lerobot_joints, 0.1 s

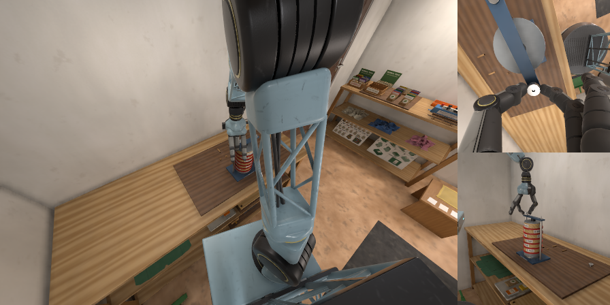R joints -32 15 -39 121 13 48 172, 569 -24 295, 0 0 -100, -99 12 0, 21, tips 0 -23 175, 30 99 175, 0 21 178, -30 98 175. Torso joints 515. Head -17 48. Camera 15 180 884, 64 -20 -74, -29 -96 0
{"j1.pos": -32.1, "j2.pos": 14.8, "j3.pos": -39.3, "j4.pos": 121.2, "j5.pos": 12.6, "j6.pos": 48.2, "j7.pos": 172.3, "grip.pos": 14, "thumb_x.pos": 0.0, "thumb_y.pos": -23.5, "thumb_z.pos": 175.2, "index_x.pos": 30.3, "index_y.pos": 99.2, "index_z.pos": 175.0, "middle_x.pos": 0.0, "middle_y.pos": 20.6, "middle_z.pos": 177.6, "ring_x.pos": -30.3, "ring_y.pos": 98.1, "ring_z.pos": 175.4, "t1.pos": 514.7, "pan.pos": -17.0, "tilt.pos": 48.0}

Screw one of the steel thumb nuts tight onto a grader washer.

{"j1.pos": -37.4, "j2.pos": 15.9, "j3.pos": -45.6, "j4.pos": 121.1, "j5.pos": 15.1, "j6.pos": 48.9, "j7.pos": 172.3, "grip.pos": 4, "thumb_x.pos": 0.0, "thumb_y.pos": -13.2, "thumb_z.pos": 171.6, "index_x.pos": 30.3, "index_y.pos": 99.1, "index_z.pos": 175.1, "middle_x.pos": 0.0, "middle_y.pos": 3.2, "middle_z.pos": 171.2, "ring_x.pos": -30.3, "ring_y.pos": 98.0, "ring_z.pos": 175.5, "t1.pos": 514.9, "pan.pos": -17.1, "tilt.pos": 48.0}
